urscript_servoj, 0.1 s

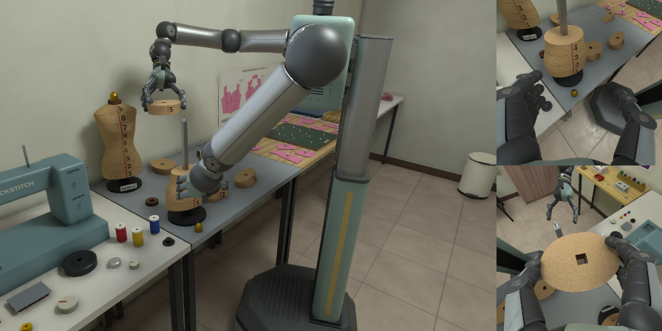R joints 85 9 -79 65 -70 36 119, 533 150 392, -37 69 -62, 84 53 9, 110, tips 0 -61 146, 23 48 148, 0 66 146, -23 59 148. L joints 45 101 -96 116 -9 33 128, 335 343 202, 32 -75 -57, -92 -39 0, 111, tips 0 65 145, 23 -63 147, 0 -64 146, -23 -64 147. Torso joints 820. Base. Camera 37 1168 674, 18 -89 -41, -98 -21 5
servoj([1.4918, 0.1603, -1.3749, 1.1387, -1.2218, 0.6340, 2.0744]) # right
rq_move(33) # right
set_thumb([0.000, -0.061, 0.146]) # right
set_index([0.023, 0.048, 0.148]) # right
set_middle([0.000, 0.066, 0.146]) # right
set_ring([-0.023, 0.059, 0.148]) # right
servoj([0.7894, 1.7608, -1.6792, 2.0315, -0.1551, 0.5820, 2.2398]) # left
rq_move(31) # left
set_thumb([0.000, 0.065, 0.145]) # left
set_index([0.023, -0.063, 0.147]) # left
set_middle([0.000, -0.064, 0.146]) # left
set_ring([-0.023, -0.064, 0.147]) # left
set_torso([0.820])
set_base([0.000, 0.000, 0.0000])

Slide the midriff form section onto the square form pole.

servoj([1.5669, 0.0717, -1.4453, 1.1128, -1.2306, 0.7474, 2.0386]) # right
rq_move(64) # right
set_thumb([0.000, -0.044, 0.148]) # right
set_index([0.023, 0.047, 0.148]) # right
set_middle([0.000, 0.041, 0.149]) # right
set_ring([-0.023, 0.046, 0.149]) # right
servoj([0.7891, 1.7588, -1.6807, 2.0308, -0.1536, 0.5800, 2.2390]) # left
rq_move(30) # left
set_ring([-0.023, -0.064, 0.146]) # left
set_torso([0.822])
set_base([0.000, 0.000, -0.0002])
